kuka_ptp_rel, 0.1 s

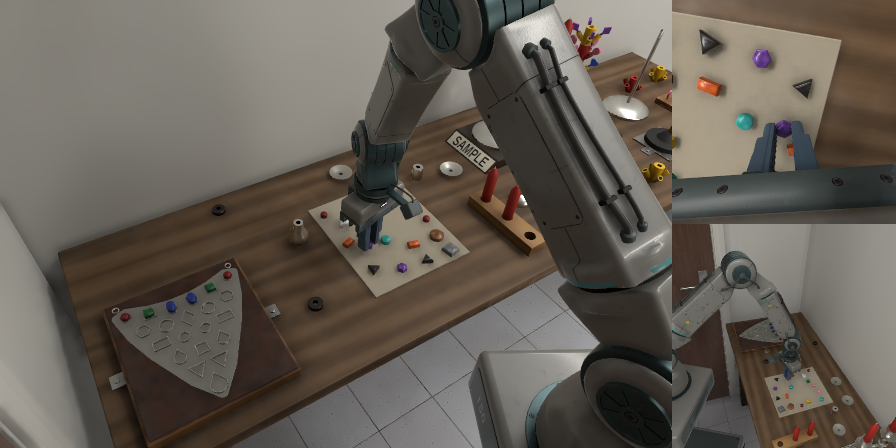R joints 52 44 -13 110 20 28 -32, 286 -424 38, 1 0 -100, 74 67 1, 16. Torso joints 517. Base. Camera 381 229 746, -4 -70 -71, -100 3 2

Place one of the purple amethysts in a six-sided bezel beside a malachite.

PTP_REL {A1 -2.47, A2 -0.89, A3 -0.96, A4 -0.24, A5 0.13, A6 1.49, A7 2.82}
GRIP(0.0)
